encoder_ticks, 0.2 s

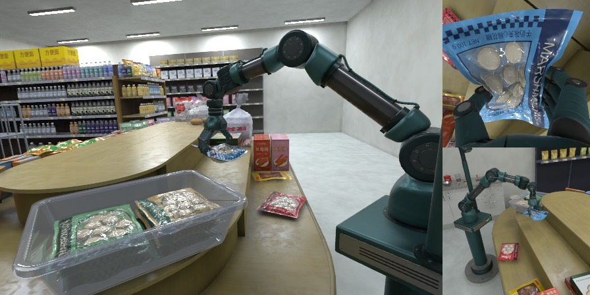R joints -17 44 69 0 65 -59, 689 200 313, 3 1 -100, 25 97 2, 84, tips 0 -52 144, 35 51 146, 12 49 147, -12 50 147, -35 52 147. Camera -166 800 534, 79 -58 -20, -60 -80 -4
1859,2551,2833,2048,2789,1375,84,0,-52,144,35,51,146,12,49,147,-12,50,147,-35,52,147

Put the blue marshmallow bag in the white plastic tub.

1816,2500,2893,2023,2770,1429,82,0,-51,144,35,48,147,12,48,147,-12,49,147,-35,51,147
